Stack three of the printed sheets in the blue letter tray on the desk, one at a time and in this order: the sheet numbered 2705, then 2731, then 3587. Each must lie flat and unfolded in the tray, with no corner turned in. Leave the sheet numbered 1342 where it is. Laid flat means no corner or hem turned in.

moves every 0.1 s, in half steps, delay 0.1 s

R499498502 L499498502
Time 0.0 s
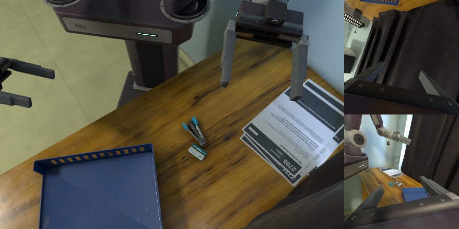C563 R419633338597519484492461408110e377570380 L535595310481518403598512483110e514537404

R499494502 L499494502
R499484502e500484500 L501484503e500484500
R501468503e501468498 L501468503e503468497
R502454501e500456500 L501454503e500456500
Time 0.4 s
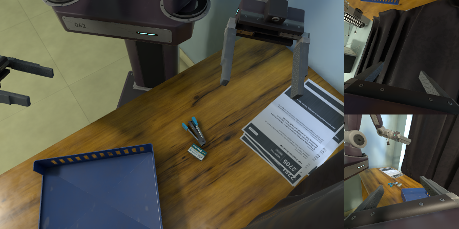C563 R419630338597519484492461408110e378569380 L535593310481518403598512483110e514536404

R502446501e503450503 L499444502e494456506
R499446502e503450503 L499444502e494456506
R499452502e499454502 L499452502e499456502
R499454502e500456500 L501456503e501456498
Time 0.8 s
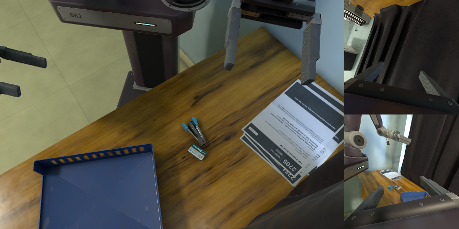C563 R419620338597519484492461408110e378559381 L535582310481518403598512483110e513527405

R502456501e500458500 L502458501e503456499
R501456503e500458500 L502456501e503458499
R501456503e500458500 L499456502e500458500
R499458502e500458500 L499456502e500458500
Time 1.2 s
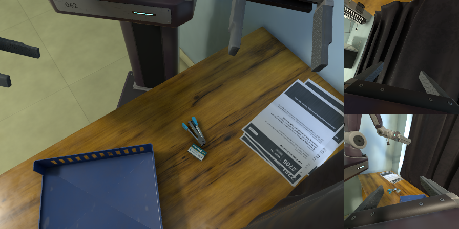C563 R420610338597519484492461408110e378550381 L535573310481518403598512483110e513518405

R499462502e499462497 L499462502e505458497
R499474502e496470494 L501474503e511462491
L501488503
hold
